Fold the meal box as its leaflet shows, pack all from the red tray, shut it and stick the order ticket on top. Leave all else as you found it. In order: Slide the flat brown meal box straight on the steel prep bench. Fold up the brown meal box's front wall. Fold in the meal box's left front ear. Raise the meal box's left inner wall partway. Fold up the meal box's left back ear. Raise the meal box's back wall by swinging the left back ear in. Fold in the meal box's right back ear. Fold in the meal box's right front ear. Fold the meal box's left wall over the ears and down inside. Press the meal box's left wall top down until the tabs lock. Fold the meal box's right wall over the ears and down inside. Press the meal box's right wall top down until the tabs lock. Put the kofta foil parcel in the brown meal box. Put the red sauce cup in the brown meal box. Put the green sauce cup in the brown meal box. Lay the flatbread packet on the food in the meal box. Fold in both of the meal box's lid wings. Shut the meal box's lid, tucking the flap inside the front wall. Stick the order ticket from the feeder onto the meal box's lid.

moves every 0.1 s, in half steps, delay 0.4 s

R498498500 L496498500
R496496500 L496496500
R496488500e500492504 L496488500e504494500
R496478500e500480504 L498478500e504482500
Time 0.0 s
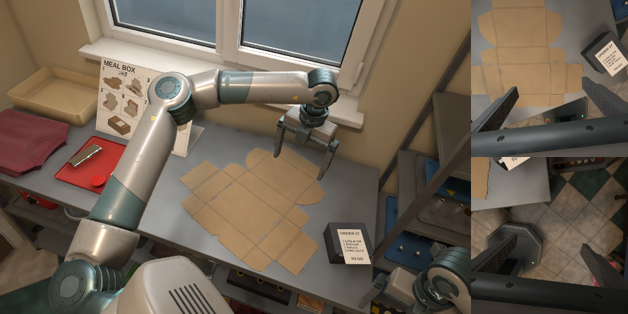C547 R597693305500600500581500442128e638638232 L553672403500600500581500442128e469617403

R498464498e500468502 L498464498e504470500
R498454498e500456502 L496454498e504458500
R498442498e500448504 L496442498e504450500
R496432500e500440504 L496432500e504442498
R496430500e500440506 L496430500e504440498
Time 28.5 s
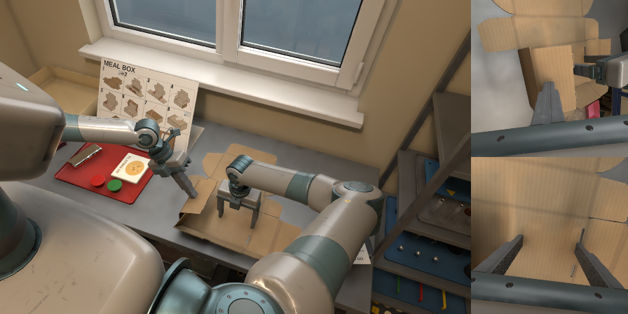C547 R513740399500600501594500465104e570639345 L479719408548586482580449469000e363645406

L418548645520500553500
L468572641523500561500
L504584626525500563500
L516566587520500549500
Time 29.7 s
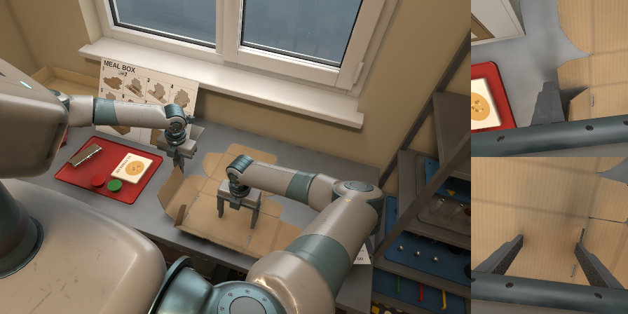C547 R513740399500600501594500465104e570639345 L460733443500600500593500464000e386638413

L506544496
L506548494e524522493
L506536496
L510520494
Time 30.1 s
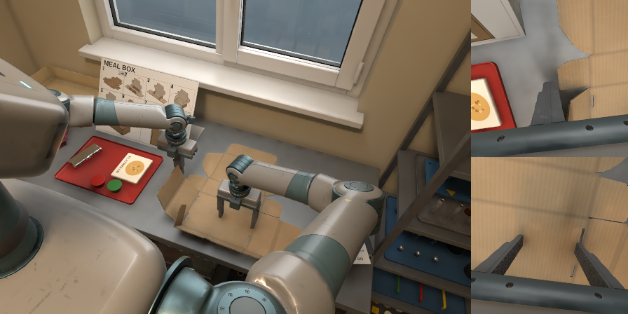C547 R513740399500600501594500465104e570639345 L461733443500600500593500464000e386638414

L514510493
hold
L506500496500500498500
L502498498495500484500
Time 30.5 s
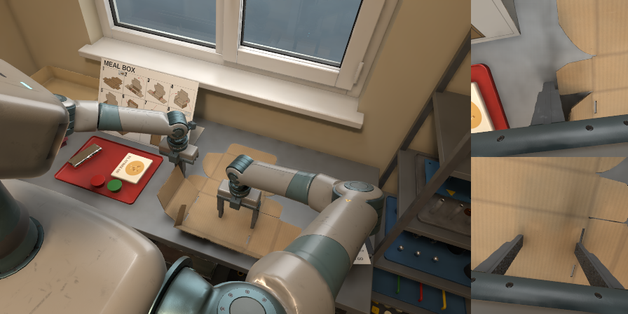C547 R513740399500600501594500465104e570639345 L462740443500600500593500464000e388641413

L502496498487500467500
L502494498480500451500
L504492498477500441500
L506490496477498435500
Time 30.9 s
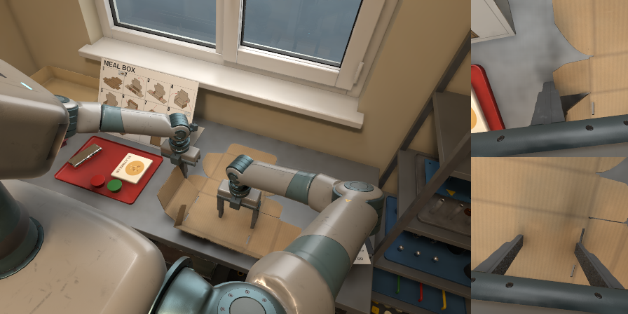C547 R513740399500600501594500465104e570639345 L463741442500600500593500464000e390641412

L508490496477498433500
L510488496477498435500
L512486497479498439500
L510482500484498451500
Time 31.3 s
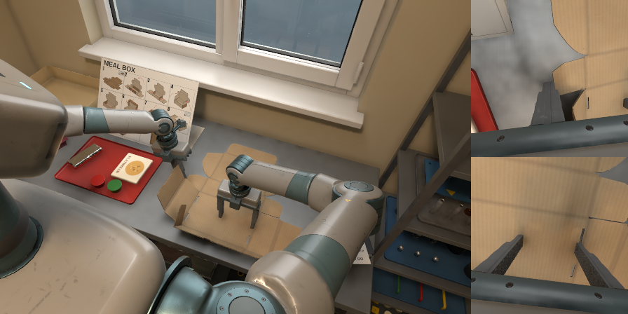C547 R513740399500600501594500465104e570639345 L463740442526596489589472465000e379645410

L514478499490498466500
L520472493495500484500
L527466489500500498500e501484512
L535462486505500514500e509464526
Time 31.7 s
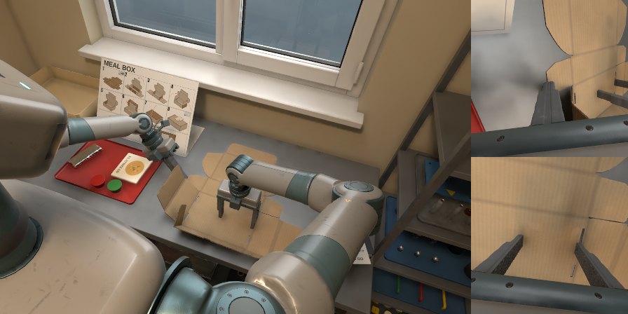C547 R513740399500600501594500465104e570639345 L465738441557579477574439472000e369653403

L541460484511500525500e518450535
L551464480513500533500
L559470477514500537500
L567482473514500537500
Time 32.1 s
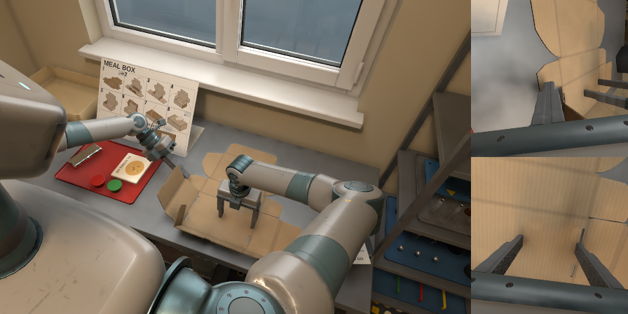C547 R513740399500600501594500465104e570639345 L468734440564573475568432474000e367656401

L571494473514500535500
L571514473514500539500
L567530473516500545500
L557540478518500547500
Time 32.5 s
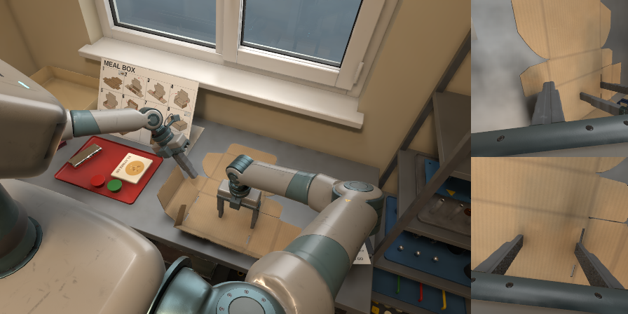C547 R513740399500600501594500465104e570639345 L476729437550584481579446470000e371648407

L543544484518500545500
L526540491516500537500e610492495
L514534495513500527500e582496494
hold
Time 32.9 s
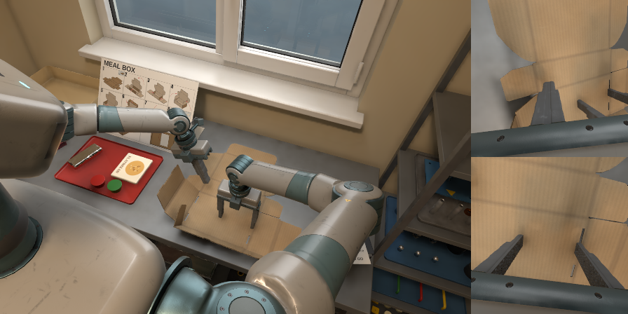C547 R513740399500600501594500465104e570639345 L487732433531594488588467466000e388644411

L502508502506500508500
L501488524508500506500
L504470550512500509500
L501458578516500511500
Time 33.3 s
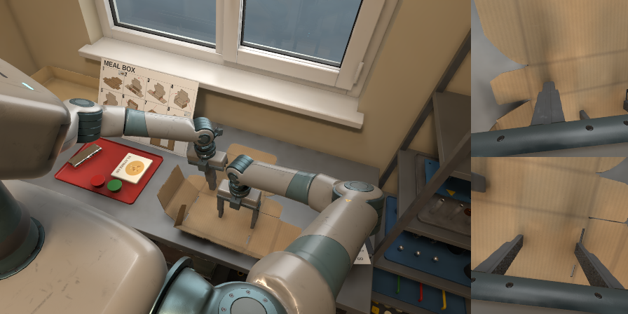C547 R513740399500600501594500465104e570639346 L492738431512599496593487464000e406642411

L496456592515498513500
L493468572512498511500
L496480542508500506500
hold
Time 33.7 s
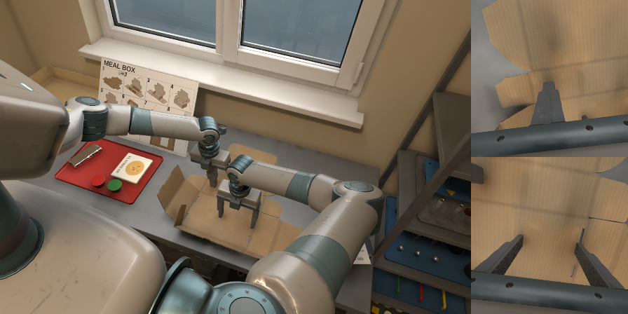C547 R513740399500600501594500465104e570639345 L492736436508600500593493464000e410641411

hold
hold
hold
L460490500498500500500
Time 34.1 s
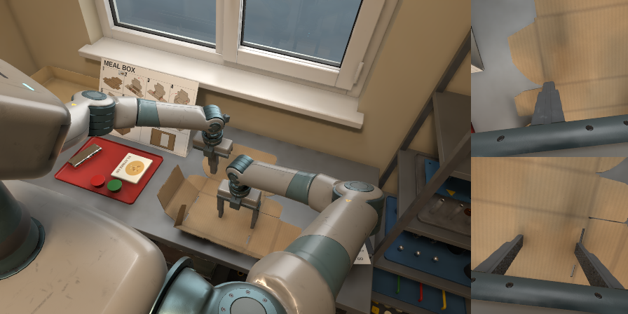C547 R513740399500600501594500465104e570639346 L492731446502600506593500464000e415637412

L422482499494500502500e429484519
L388476499492500504500e399478524
L378480495490500504500e395480519
L380498487e397490512
L393516481492500502500e408504502
